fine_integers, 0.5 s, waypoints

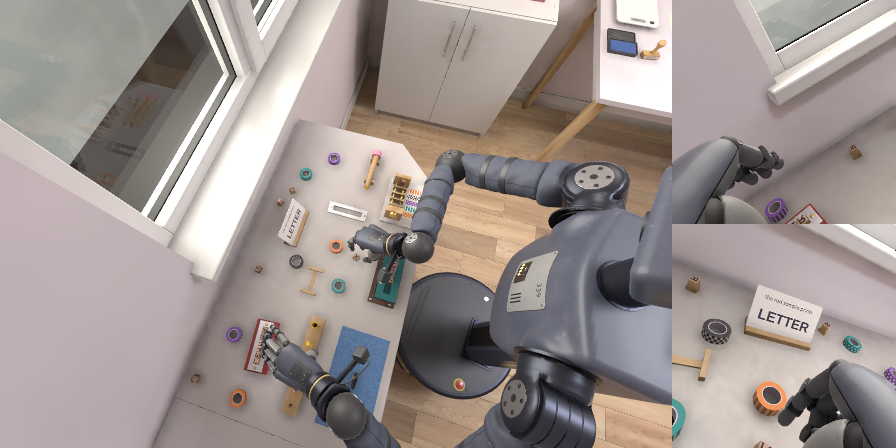R 478 31 845, 14 16 -98, 97 -24 9, 21, tips 15 22 124, 15 72 126, 7 44 74, -10 40 65, -21 39 60. L 520 322 933, 36 -22 -91, -93 1 -37, 96, tips 15 12 123, 21 -106 124, 4 -106 125, -13 -107 122, -28 -104 102. Base. Camera 407 282 1720, 18 -32 -93, -90 -44 -2
47805,3092,84460,-24184,-19055,-3246,2059,1509,2209,12416,1492,7184,12553,661,4353,7357,-990,3990,6546,-2123,3932,5968,51964,32176,93320,-20466,21486,-6361,9600,1505,1198,12309,2111,-10565,12424,399,-10619,12530,-1256,-10690,12154,-2814,-10437,10222,0,0,0

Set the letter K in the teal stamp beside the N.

48226,3034,82733,-24302,-19036,-3252,2062,1529,2198,12411,1479,7292,12522,658,4328,7298,-997,4019,6553,-2165,3916,5906,51949,32123,93348,-20462,21490,-6363,9600,1503,1196,12310,2112,-10562,12425,399,-10616,12531,-1257,-10692,12153,-2815,-10435,10223,0,0,3
